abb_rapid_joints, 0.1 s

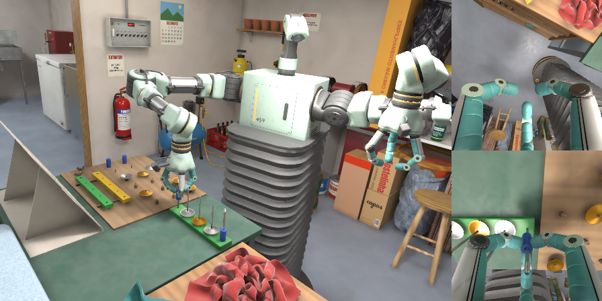R joints 95 33 -105 113 -120 91 6, 451 -133 891, 2 0 -100, -69 -73 -2, 13, tips 0 -15 132, 13 7 132, -12 6 132. L joints 149 78 -120 118 -121 140 -63, 324 421 1118, 0 0 -100, 64 -77 0, 31, tips 0 23 132, 20 -12 133, -20 -12 133. Torso joints 351. Base. Camera 1163 464 1410, -80 -49 -36, -54 84 8
T_ROB_R: MoveAbsJ [94.5,33.5,-105.1,112.7,-119.8,91.2,5.6], vmax, fine, tool0;
T_ROB_R: g_MoveTo 13.0;
T_ROB_R: Set_thumb [0.0,-15.3,131.6];
T_ROB_R: Set_index [13.1,7.1,131.6];
T_ROB_R: Set_middle [-11.6,6.5,131.8];
T_ROB_L: MoveAbsJ [148.8,77.9,-120.1,118.2,-120.9,140.2,-63.4], vmax, fine, tool0;
T_ROB_L: g_MoveTo 30.6;
T_ROB_L: Set_thumb [0.0,23.2,132.4];
T_ROB_L: Set_index [20.3,-11.6,133.1];
T_ROB_L: Set_middle [-20.3,-11.6,133.1];
Set_torso [351.5];
Set_base [0.0,0.0,0.0];

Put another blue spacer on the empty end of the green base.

T_ROB_R: MoveAbsJ [91.3,33.2,-106.3,112.1,-122.6,88.9,7.1], vmax, fine, tool0;
T_ROB_R: g_MoveTo 0.0;
T_ROB_R: Set_thumb [0.0,-12.9,130.3];
T_ROB_R: Set_index [8.9,5.2,129.5];
T_ROB_R: Set_middle [-8.1,4.4,129.7];
T_ROB_L: MoveAbsJ [148.9,77.9,-120.1,118.2,-120.9,140.2,-63.4], vmax, fine, tool0;
T_ROB_L: g_MoveTo 30.8;
T_ROB_L: Set_thumb [0.0,23.0,132.3];
T_ROB_L: Set_middle [-20.3,-11.6,133.2];
Set_base [0.0,0.1,0.0];
